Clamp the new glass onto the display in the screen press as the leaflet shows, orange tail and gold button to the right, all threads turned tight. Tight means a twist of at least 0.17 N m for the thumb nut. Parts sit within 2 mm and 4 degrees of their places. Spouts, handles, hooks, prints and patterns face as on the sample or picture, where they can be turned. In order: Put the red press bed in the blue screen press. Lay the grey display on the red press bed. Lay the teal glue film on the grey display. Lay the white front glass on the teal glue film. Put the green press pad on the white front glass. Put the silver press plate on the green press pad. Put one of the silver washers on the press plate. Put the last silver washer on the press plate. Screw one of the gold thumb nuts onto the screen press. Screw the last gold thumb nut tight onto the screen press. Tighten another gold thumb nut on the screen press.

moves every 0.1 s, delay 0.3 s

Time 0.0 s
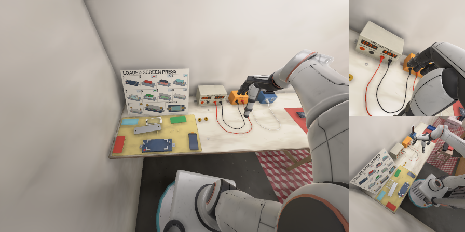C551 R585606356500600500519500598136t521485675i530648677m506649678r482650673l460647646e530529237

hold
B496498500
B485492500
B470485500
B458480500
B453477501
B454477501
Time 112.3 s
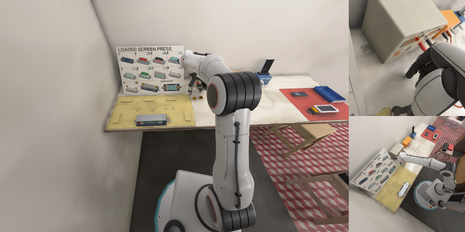C551 R535639420492600496586509550048t521519677i521615678m509562605r486557594l469556585e530545303

Ri500498500
R500500498
R501498499500500500500
R502496500500500501500
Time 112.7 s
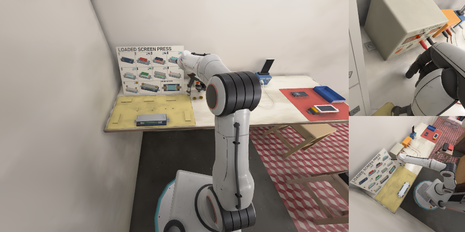C551 R533639419492600496586509549048t521519677i522615678m509562605r486557594l469556585e529545302

R503492502500500503500
R509491505500500504500i499501500
R515493507500500503500
R521496510500500503500i500501500
R522497511
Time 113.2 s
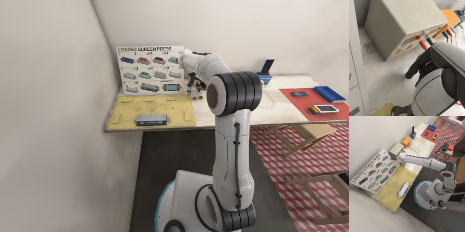C551 R533639419491600496586510550047t521519677i522613678m509562605r486557594l469556585e530545302

R519500509501500502500
R513502505
R507503502
R503504500
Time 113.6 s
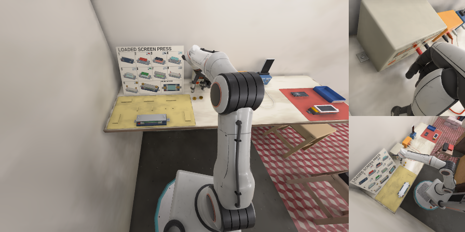C551 R541636423487599495586514549048t521519677i521614678m509562605r486557594l469556585e533547305

R501504499
R500502499
hold
hold
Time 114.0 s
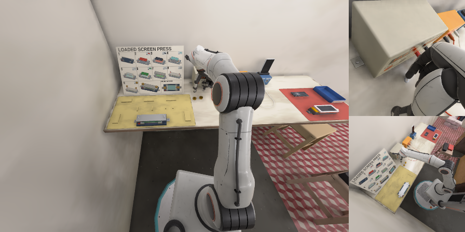C551 R544638425485599496586515550048t521519677i522614678m509562605r486557594l469556585e534548306

R501500499
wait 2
R501500497
R500500495
R499500495i499501500
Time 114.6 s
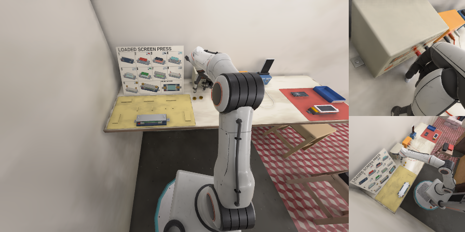C551 R544639425486599496586514550047t521519677i522614678m509562605r486557594l469556585e534548306

R496500495
R493500494
R491500493
R489500493
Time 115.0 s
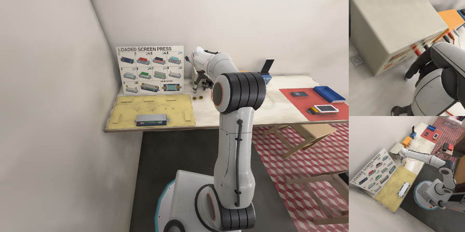C551 R544639424486599496586514550048t521519677i522614678m509562605r486557594l469556585e534547305

R489500492499500500500i500498500
R489500492
R490500493
R492499494
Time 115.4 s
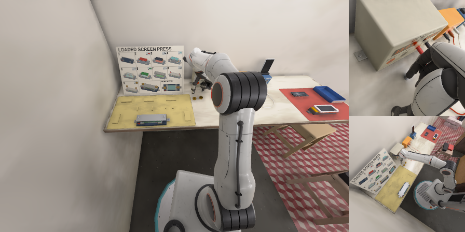C551 R540639422486599497586514550048t521519677i521616678m509562605r486557594l469556585e533545303

R494499496i501498501
R497499498
hold
R500500499
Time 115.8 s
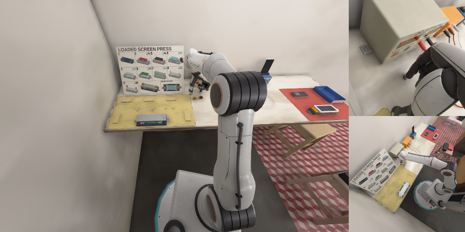C551 R536639419486599496586514549048t521519677i521614678m509562605r486557594l469556585e532544302

hold
Rt500502499i500496495
R502498499t501506493i501491484
R503495500t501511485i502489479
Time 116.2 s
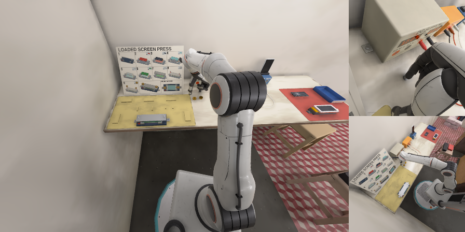C551 R535639419486599496586514549047t521519677i521614679m509562605r486557594l469556585e531544302

R504491501t501508483i502491484
R504490501t499502492i501491493
R506494503501500497500t501504492i501490499
R507498506502499494500t502509495i501494500
